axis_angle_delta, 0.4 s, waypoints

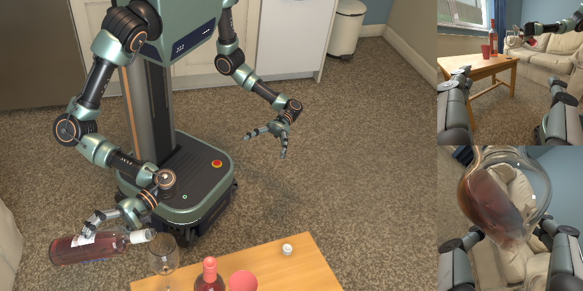R 288 -630 676, -14 -98 -13, -47 -5 88, 66, tips 0 -44 145, 12 39 146, -12 40 146. L 410 22 585, 5 -100 1, -100 -5 0, 126, tips 0 75 145, 12 -74 147, -12 -74 147. Camera 840 -930 1543, -40 61 -68, 83 56 2

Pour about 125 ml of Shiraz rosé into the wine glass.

right position: 0.1 0.2 0.4; rotation: -0.33 0.94 0.09 0.3; gripper: 5.1; thumb: 0.0 2.9 -0.6; index: 0.0 -1.8 -0.3; middle: 0.0 -1.9 -0.4
left position: 0.0 0.1 0.1; rotation: -0.97 -0.25 -0.05 0.1
